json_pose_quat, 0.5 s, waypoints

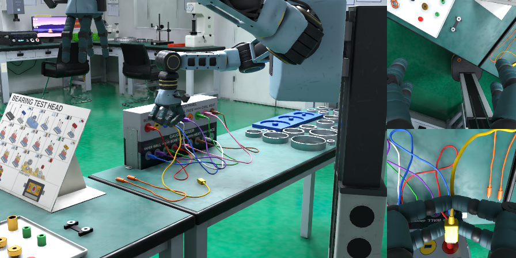R 463 -257 159, 1 1 -100, 51 86 1, 0, tips 19 -5 107, 19 6 108, -19 13 107, -19 -13 107. L 522 227 442, 0 0 -100, 0 -100 0, 112, tips 19 66 131, 19 -66 131, -19 -66 131, -19 66 131. Base. Camera 69 1251 538, 19 -95 -24, -98 -20 0
{"right": {"position": [0.463, -0.257, 0.159], "rotation": [0.006, 0.265, 0.964, 0.004], "gripper": 0.000, "thumb": [0.019, -0.005, 0.107], "index": [0.019, 0.006, 0.108], "middle": [-0.019, 0.013, 0.107], "ring": [-0.019, -0.013, 0.107]}, "left": {"position": [0.522, 0.227, 0.442], "rotation": [0.000, 1.000, 0.001, -0.001], "gripper": 0.112, "thumb": [0.019, 0.066, 0.131], "index": [0.019, -0.066, 0.131], "middle": [-0.019, -0.066, 0.131], "ring": [-0.019, 0.066, 0.131]}, "base": [0.000, 0.000, 0.000]}

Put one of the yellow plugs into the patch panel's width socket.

{"right": {"position": [0.473, -0.322, 0.126], "rotation": [0.007, 0.248, 0.969, 0.000], "thumb": [0.019, 0.009, 0.094], "index": [0.019, -0.015, 0.085], "middle": [-0.019, -0.009, 0.087], "ring": [-0.019, 0.008, 0.087]}, "left": {"position": [0.522, 0.226, 0.442]}}
